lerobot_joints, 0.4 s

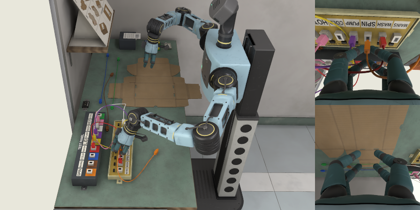R joints 73 69 -64 134 85 -98 -28, 383 -229 183, 15 0 -99, 0 100 0, 28, tips 18 -22 131, 19 22 131, -19 22 131, -19 -22 131. L joints 79 72 -92 112 64 -61 -42, 519 308 79, 42 -2 -91, -1 100 -3, 5, tips 18 10 129, 19 -11 130, -19 -4 128, -19 5 127. Torso joints 689. Base. Camera 405 1313 1173, -4 -77 -64, -100 2 4
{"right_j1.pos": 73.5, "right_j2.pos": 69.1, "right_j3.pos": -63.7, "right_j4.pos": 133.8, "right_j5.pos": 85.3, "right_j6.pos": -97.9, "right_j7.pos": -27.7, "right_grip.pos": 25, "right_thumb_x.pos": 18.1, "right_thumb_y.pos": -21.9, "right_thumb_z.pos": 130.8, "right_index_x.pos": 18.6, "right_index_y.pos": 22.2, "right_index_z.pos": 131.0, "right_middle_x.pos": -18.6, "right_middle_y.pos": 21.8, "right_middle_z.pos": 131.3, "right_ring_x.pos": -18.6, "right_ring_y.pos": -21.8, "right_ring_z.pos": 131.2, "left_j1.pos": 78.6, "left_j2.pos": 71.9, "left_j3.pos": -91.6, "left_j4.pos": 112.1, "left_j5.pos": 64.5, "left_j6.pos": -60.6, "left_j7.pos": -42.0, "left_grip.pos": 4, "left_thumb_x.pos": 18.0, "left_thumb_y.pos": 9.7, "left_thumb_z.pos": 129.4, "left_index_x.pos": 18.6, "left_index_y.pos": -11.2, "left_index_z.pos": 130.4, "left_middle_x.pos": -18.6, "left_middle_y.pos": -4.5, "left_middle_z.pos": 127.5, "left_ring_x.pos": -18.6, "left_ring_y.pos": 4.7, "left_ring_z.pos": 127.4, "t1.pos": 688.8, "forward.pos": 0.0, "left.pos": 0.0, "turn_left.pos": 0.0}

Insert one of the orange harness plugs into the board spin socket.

{"right_j1.pos": 73.5, "right_j2.pos": 69.1, "right_j3.pos": -63.7, "right_j4.pos": 133.8, "right_j5.pos": 85.3, "right_j6.pos": -97.9, "right_j7.pos": -27.6, "right_grip.pos": 25, "right_thumb_x.pos": 18.1, "right_thumb_y.pos": -21.3, "right_thumb_z.pos": 130.4, "right_index_x.pos": 18.6, "right_index_y.pos": 22.8, "right_index_z.pos": 130.2, "right_middle_x.pos": -18.6, "right_middle_y.pos": 22.2, "right_middle_z.pos": 131.3, "right_ring_x.pos": -18.6, "right_ring_y.pos": -22.1, "right_ring_z.pos": 131.2, "left_j1.pos": 76.9, "left_j2.pos": 71.3, "left_j3.pos": -92.3, "left_j4.pos": 110.9, "left_j5.pos": 63.4, "left_j6.pos": -58.6, "left_j7.pos": -41.7, "left_grip.pos": 0, "left_thumb_x.pos": 18.2, "left_thumb_y.pos": -19.2, "left_thumb_z.pos": 110.5, "left_index_x.pos": 18.6, "left_index_y.pos": 32.5, "left_index_z.pos": 93.5, "left_middle_x.pos": -18.6, "left_middle_y.pos": 30.2, "left_middle_z.pos": 97.6, "left_ring_x.pos": -18.6, "left_ring_y.pos": -30.0, "left_ring_z.pos": 97.5, "t1.pos": 688.8, "forward.pos": 0.0, "left.pos": 0.0, "turn_left.pos": 0.0}
